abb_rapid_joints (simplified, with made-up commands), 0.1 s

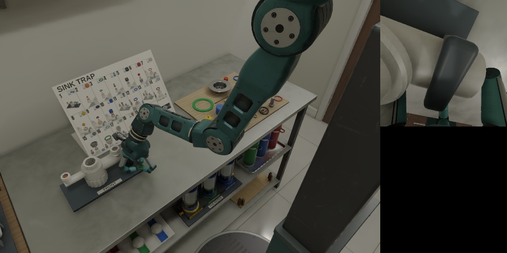R joints -17 12 75 38 -71 109, 439 177 10, 0 1 -100, -17 -99 -1, 32, tips 0 -25 136, 21 12 136, -21 12 136. Torso joints 782. Base. Camera -164 406 783, 58 -45 -68, -62 -78 -2
MoveAbsJ [-17.0,11.7,75.2,37.7,-70.5,109.1], v10, fine, tool0;
g_MoveTo 32.5;
Set_thumb [0.0,-24.9,136.3];
Set_index [21.2,12.3,136.2];
Set_middle [-21.0,12.1,136.3];
Set_torso [782.0];
Set_base [0.0,0.0,0.0];

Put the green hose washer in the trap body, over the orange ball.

MoveAbsJ [-17.0,11.7,74.9,37.7,-70.4,109.1], v20, fine, tool0;
g_MoveTo 23.7;
Set_thumb [0.0,-20.0,136.4];
Set_index [17.2,10.3,136.2];
Set_middle [-17.0,10.1,136.3];
